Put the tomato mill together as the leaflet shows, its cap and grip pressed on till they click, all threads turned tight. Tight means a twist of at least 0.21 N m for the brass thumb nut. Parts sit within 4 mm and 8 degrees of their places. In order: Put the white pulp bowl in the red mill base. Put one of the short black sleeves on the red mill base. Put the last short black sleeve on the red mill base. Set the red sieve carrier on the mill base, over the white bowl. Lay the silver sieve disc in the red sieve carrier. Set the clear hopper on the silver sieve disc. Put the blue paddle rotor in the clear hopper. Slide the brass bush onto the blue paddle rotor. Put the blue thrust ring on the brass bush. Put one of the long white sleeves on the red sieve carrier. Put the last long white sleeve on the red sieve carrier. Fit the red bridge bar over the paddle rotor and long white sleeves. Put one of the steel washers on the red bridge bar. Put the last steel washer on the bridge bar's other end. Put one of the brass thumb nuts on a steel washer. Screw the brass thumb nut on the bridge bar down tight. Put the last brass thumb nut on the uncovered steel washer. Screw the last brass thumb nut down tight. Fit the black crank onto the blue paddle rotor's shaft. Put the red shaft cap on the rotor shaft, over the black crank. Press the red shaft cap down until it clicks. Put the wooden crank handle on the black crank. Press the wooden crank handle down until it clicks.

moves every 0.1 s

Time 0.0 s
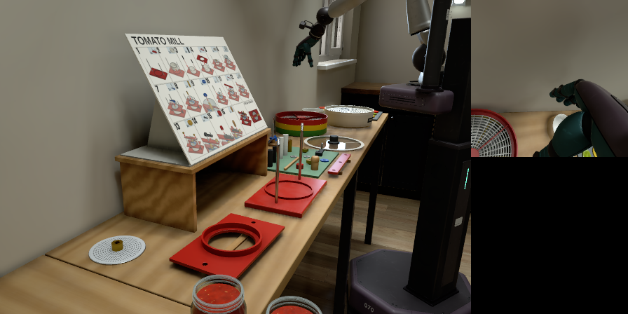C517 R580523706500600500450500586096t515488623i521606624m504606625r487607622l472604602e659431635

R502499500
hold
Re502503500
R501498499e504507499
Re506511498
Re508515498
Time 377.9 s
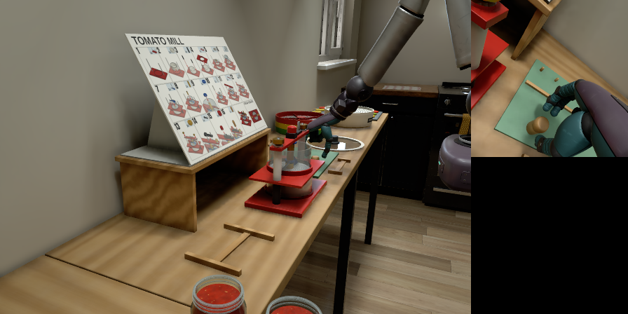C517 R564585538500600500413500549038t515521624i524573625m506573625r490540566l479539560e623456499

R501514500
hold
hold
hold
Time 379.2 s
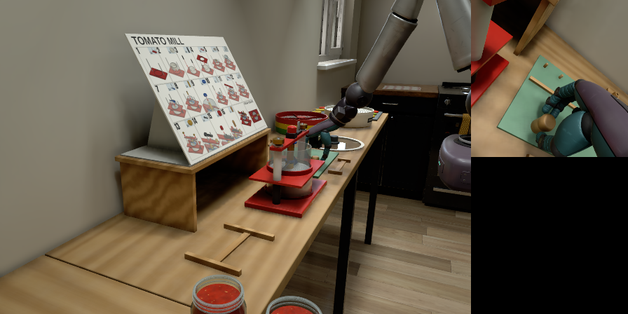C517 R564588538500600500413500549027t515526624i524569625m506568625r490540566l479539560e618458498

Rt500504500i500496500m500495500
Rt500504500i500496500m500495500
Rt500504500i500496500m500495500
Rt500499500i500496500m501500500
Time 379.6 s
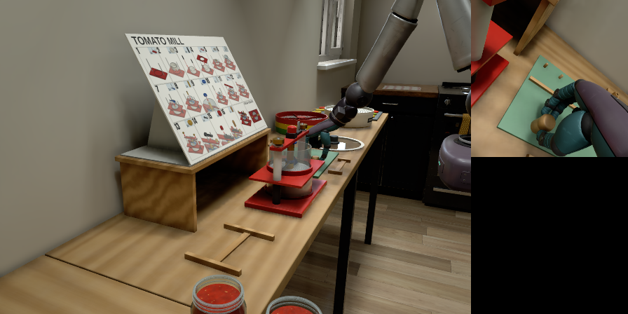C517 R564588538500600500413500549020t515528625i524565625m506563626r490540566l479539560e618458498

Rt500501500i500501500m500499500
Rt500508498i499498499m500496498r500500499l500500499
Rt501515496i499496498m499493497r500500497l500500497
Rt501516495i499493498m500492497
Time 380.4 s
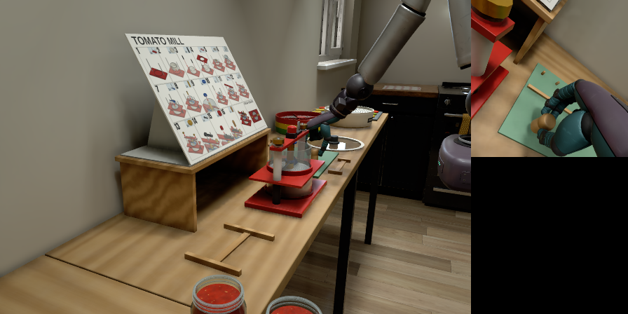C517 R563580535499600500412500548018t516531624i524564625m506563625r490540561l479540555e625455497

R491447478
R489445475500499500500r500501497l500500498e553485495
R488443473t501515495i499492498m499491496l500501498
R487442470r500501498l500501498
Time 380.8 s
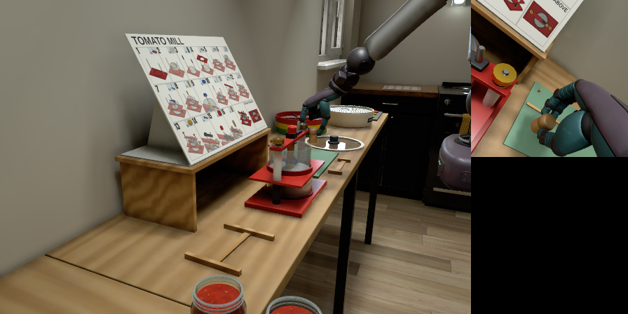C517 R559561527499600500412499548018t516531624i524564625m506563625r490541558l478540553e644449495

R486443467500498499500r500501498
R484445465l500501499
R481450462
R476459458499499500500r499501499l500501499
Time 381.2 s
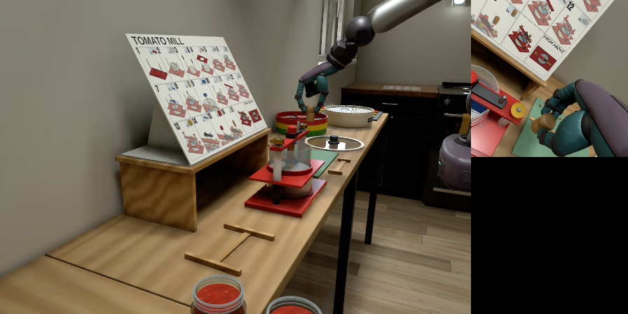C517 R553543515500600501411500546017t516531624i524564625m506562625r490542556l478542551e652447485

R473471456
R474485460t500510498i499495499m500494498r500501499
R479496469500499501500
R487500481r500501500
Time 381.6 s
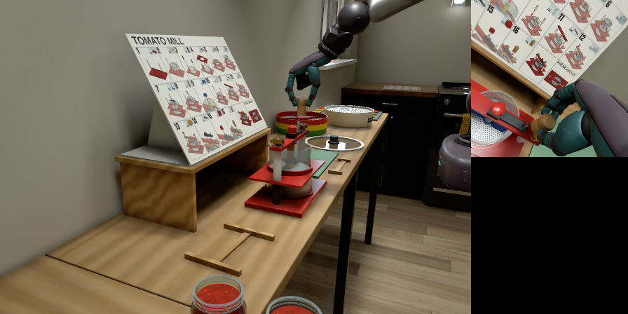C517 R544538502500600500411500546018t515530624i524564625m506562625r490543555l478542551e650447486

hold
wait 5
R502500501
hold
hold
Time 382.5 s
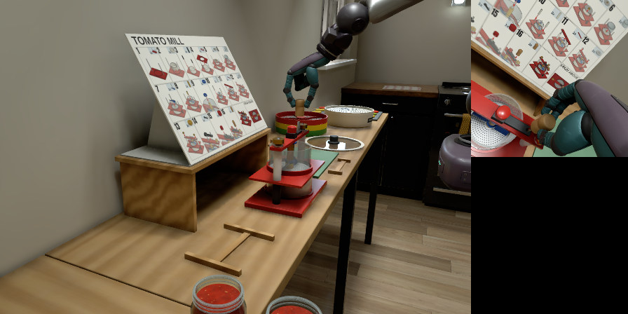C517 R543538501500600500411499545018t515530624i524564625m506562625r490543556l478542551e649447486

R502499501
hold
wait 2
R501501500
R501503500
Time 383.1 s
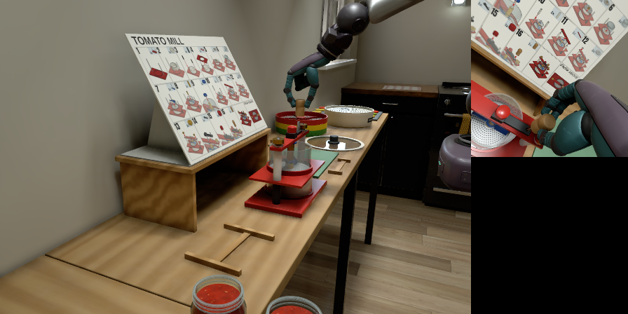C517 R544538501499600500411499545018t515530624i524564625m506562625r490543556l478542551e649447486

R500505500
R500506500
R501507500
R502507500
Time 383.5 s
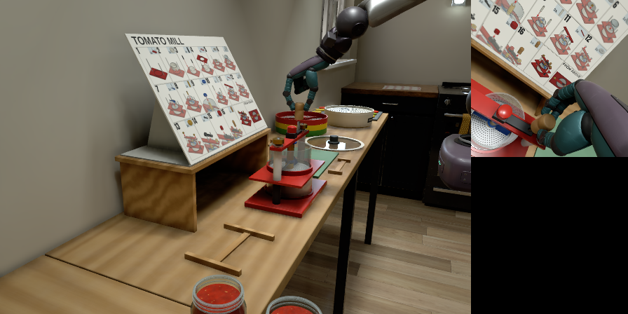C517 R543540501499600500411499545018t515530624i524564625m506562625r490543556l478542551e648447487

R502507501
R502507500
R501507500
R501506500
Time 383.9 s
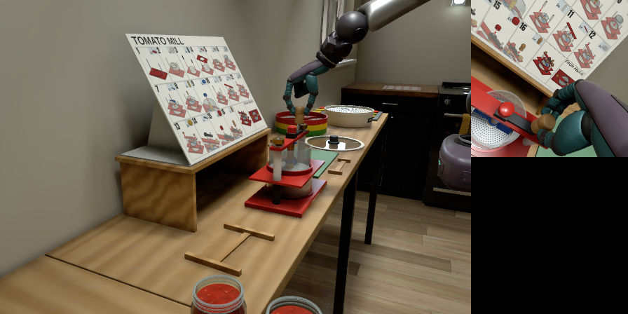C517 R543543501500600500411499545018t515530624i524564625m506562625r490543556l478542551e647448488

R501506500
R502506501
R502507501
R501507501
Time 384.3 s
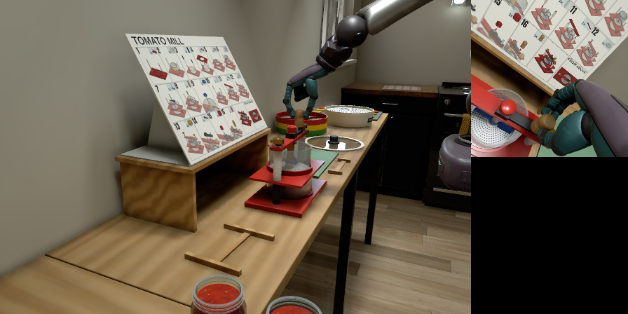C517 R543545501500600500411499545018t515530624i524564625m506562625r490543556l478542551e646448489

R501506500
R501504500
hold
hold
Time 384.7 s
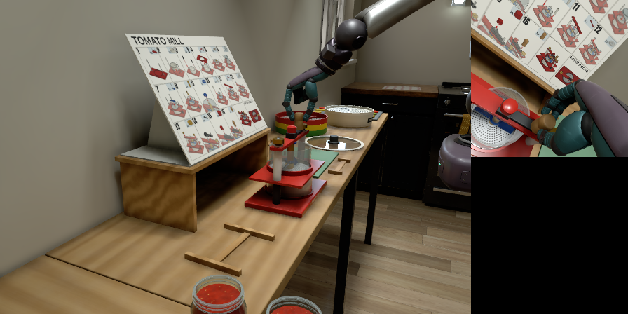C517 R543547501499600500411499545018t515530624i524564625m506562625r490543556l478542551e645448489

hold
Rt500509498m500496499
Rt500503499i500498499m500498499
Rt500499500i500501500m500501500
Rt500497500i500503500m500503500
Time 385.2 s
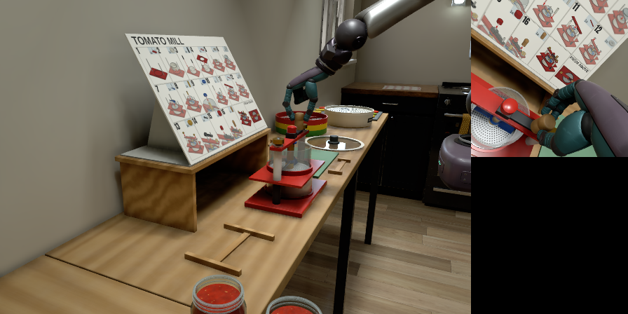C517 R543547501500600500411499545020t515529625i524564625m506563625r490543556l478542551e645448489

Rt500496500i500505500m500505500
Rt500490500i500511500m500511500r500499502l500499501
Rt500492500i500507500m500509500r500498506l501498505
Rr500499504l500498504
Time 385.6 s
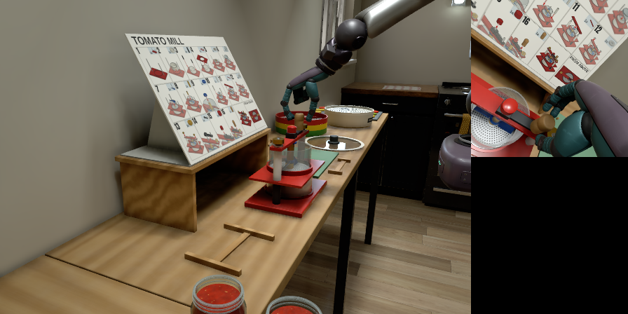C517 R543547501500600500411499545038t515520625i524574625m506573625r490542558l478541552e645448489

Rr500497504l501498506
Rr500498504
Rl501500504
R502492501
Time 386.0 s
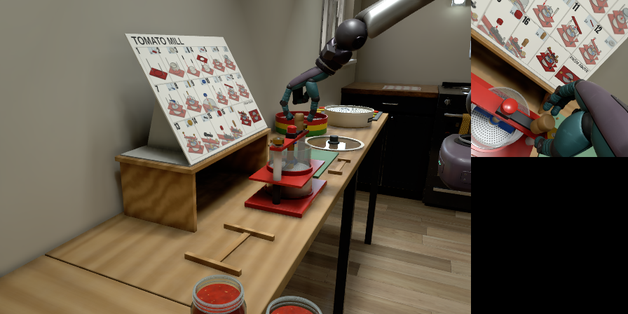C517 R543547501500600500411499545040t515519625i524574625m506575625r490539564l479539558e645448489

R502483501499500499500r500500502
R503477502
R504478502r500501501
R504485503r500501501
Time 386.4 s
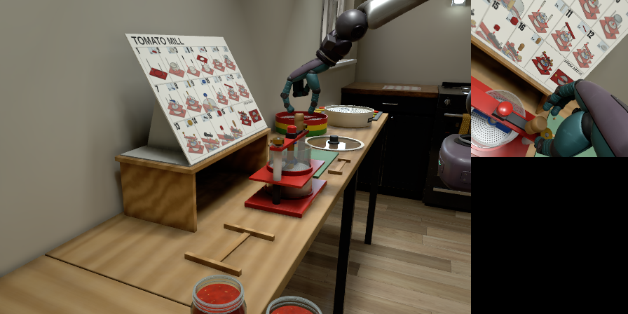C517 R544541501500600500411501545041t515519625i524574625m506575625r490540565l479539560e648447488

R503492502
R502497501
hold
hold
Rt503502500i500503500m501500500
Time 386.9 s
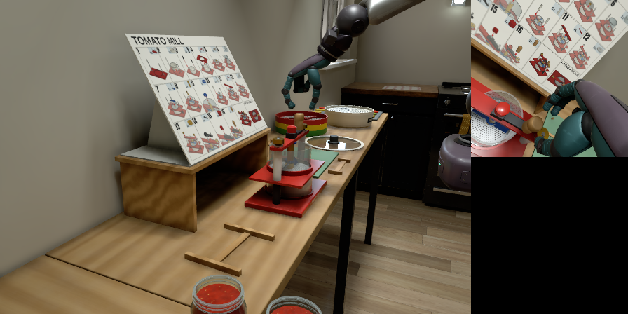C517 R544539502501600499411501545041t515519625i524574625m506575625r490540566l479539560e649447487

Rt527515498i501516500m501510502r500500502l500499501
Rt548536487i502545491m500528503r499507531l500499513
Rt548554470i502554481m499561489r494546554l493517538
Rt522563457i501544478m498563478r494591536l483557539
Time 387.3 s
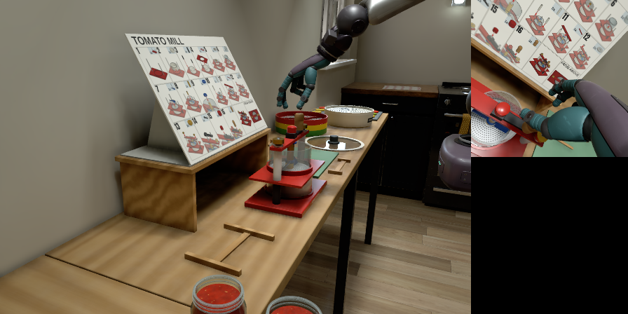C517 R544539502500600499411501545046t563551613i526616618m506607628r489548601l479539577e649447487

Rt495552461i501526481m498544476r494592502l479578513
Ri501512489r495558478l486561490
Rt493510492i499500500m499500500r499513492l497529484
Rt498496504i494479517m499482512r500496503l501509493
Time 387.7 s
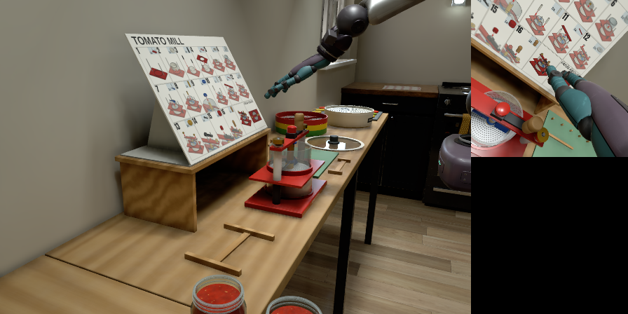C517 R544539502500600499411501545029t560602575i527641600m504650605r483640603l459617590e649447487

Rt495480512i490447528m499430518r502458518l503486509
Rt483467513i492422521m501403484r505417498l510443512
Rt471457503i497432507m503421455r506415463l516423484
Rt471463494i501461498m502465454r505448447l514442459
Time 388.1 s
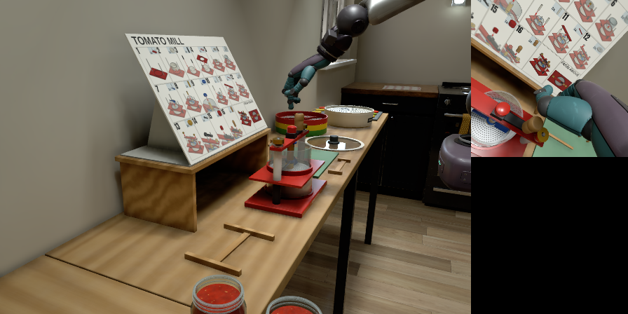C517 R544539502501600499411501545000t542570588i516565628m505550598r488555604l468561599e649447487

Rt479475492l510477465
Rt491489496i500497499m500499494
Rt497497499m500499498r500500496l501500495
R501501501t498498499i500496499l500500496
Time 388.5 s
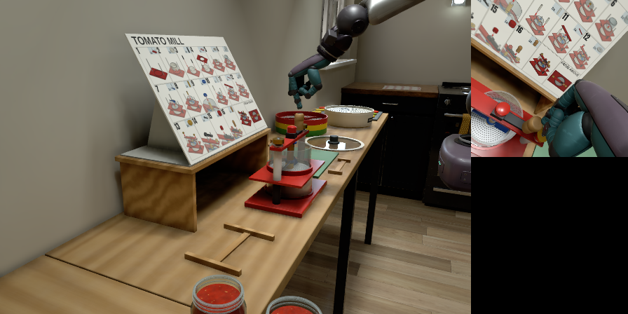C517 R544539502500600499411501545000t523546581i517551625m506544575r490540567l477538563e649447487

R501505500501500501500m500500499
R501509500
R502509500
R502508501
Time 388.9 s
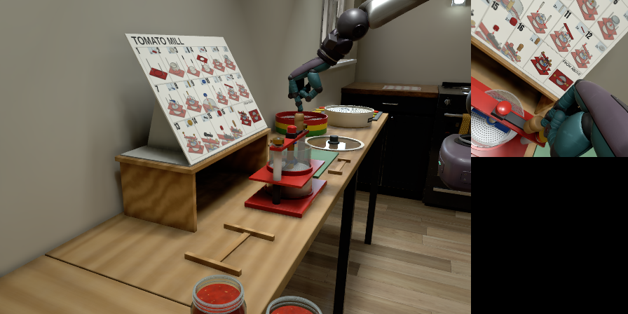C517 R544542502500600500411500545000t521545580i517548625m506544574r490540566l478538560e648447487

R502506501
R502506500
R503508500
R503509500
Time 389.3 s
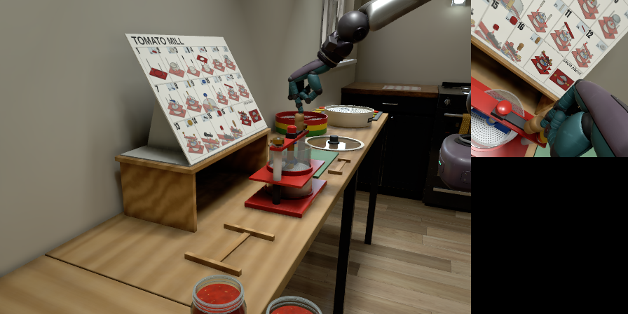C517 R544542502499600501411499545000t521544580i518546624m506544574r490540566l478538560e648447487

Ri499503501
hold
Ri499504501
Ri499504501
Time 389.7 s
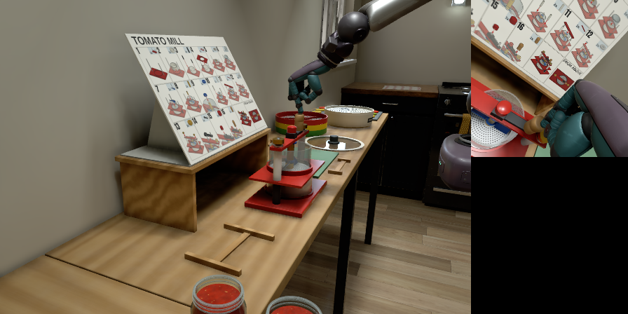C517 R544543502498600501411498545000t521544580i518546624m506544574r490540566l478538560e647447488

hold
R503506500
R503494500
R502479500i499505502
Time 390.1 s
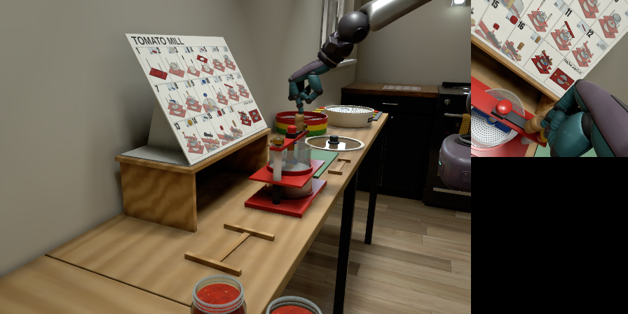C517 R544542502499600500411499545000t521544580i517547624m506544574r490540566l478538560e648447487

R506461499i499505502
R512449497i500502500
R522448494i500498499
R529453492
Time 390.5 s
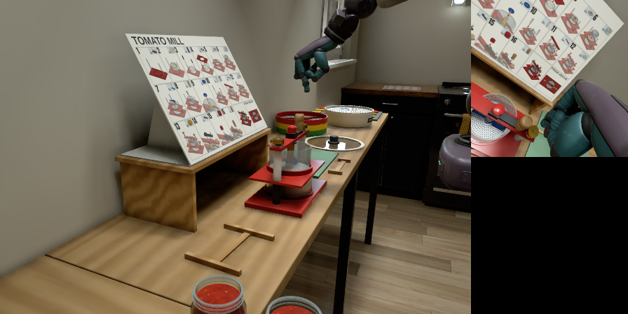C517 R549526501500600501411499545000t521544580i517546624m506544574r490540566l478538560e656446479

R529461492e533504454
R526469493
R517480496i500502501
hold
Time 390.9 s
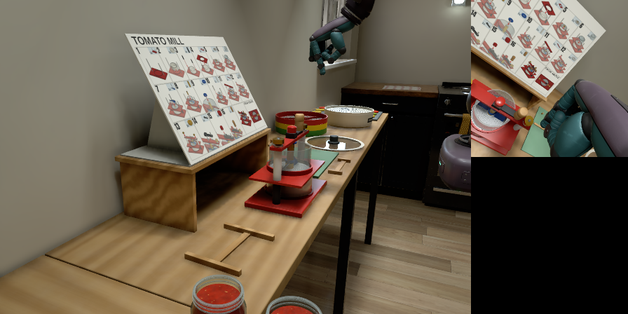C517 R557516498499600501411499545000t521544580i518546624m506544574r490540566l478538560e666448465

hold
hold
hold
hold
Rt500500502i499503501m500500501
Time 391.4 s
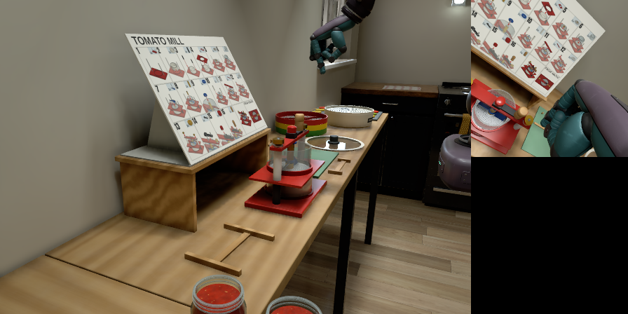C517 R557516498500600500411500545000t521544580i518548625m506544574r490540566l478538560e667448464

Rt499499514i499516503m500501509r500499504
Rt497484536i500533504m499507529r500499521l501498512
Rt495456541i502543501m498534546r498523548l499508536
Rt495447526i504541498m498554539r497559549l496540546
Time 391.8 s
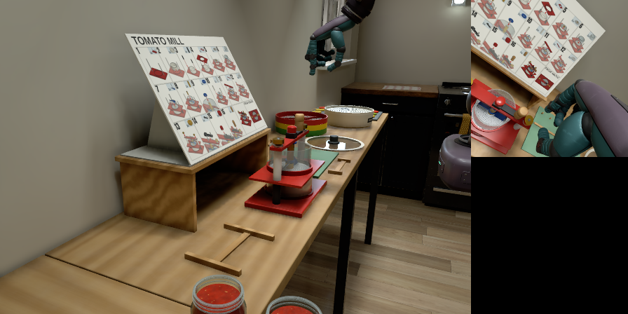C517 R557516498500600500411500545040t517517623i518582629m504562616r489549605l477539587e667448464

Rt497461507i504531495m499549519r498560531l493565528
Rt499482498m500531503r500542507l496551507
Rt500493499m500514500r500518498l498528493
Rl500510495
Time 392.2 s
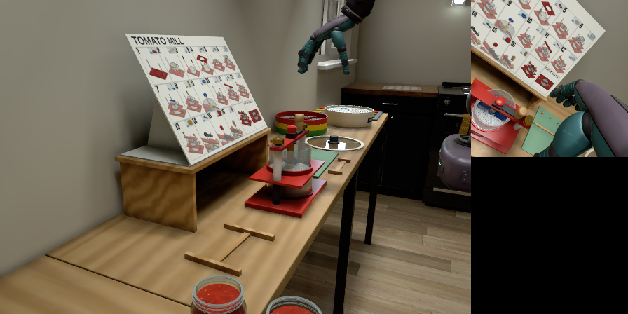C517 R557516498500600500411500545096t515488623i521606624m504605625r487605622l472600604e667448464

Rr500504499l500506497
hold
hold
hold
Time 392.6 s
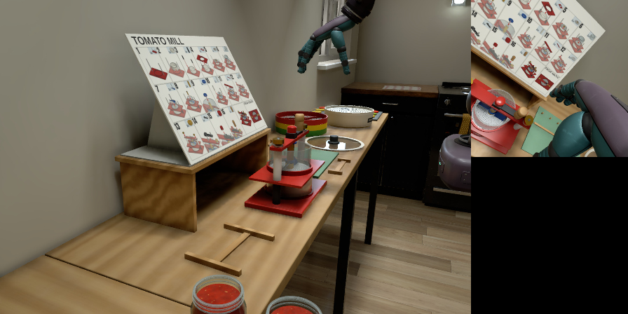C517 R557516498500600500411500545096t515488623i521606624m504606626r487607621l472605602e667448464

hold
hold
hold
hold
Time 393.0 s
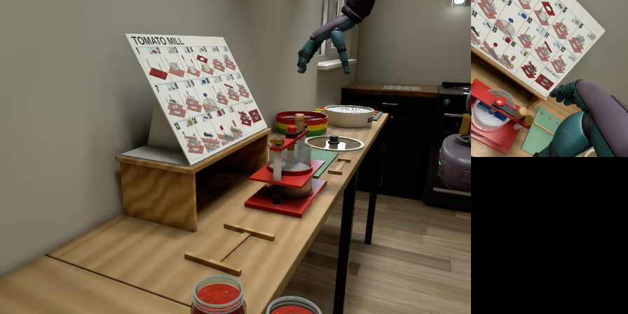C517 R557516498500600500411500545096t515488623i521606624m504606626r487607621l472605602e667448464

done
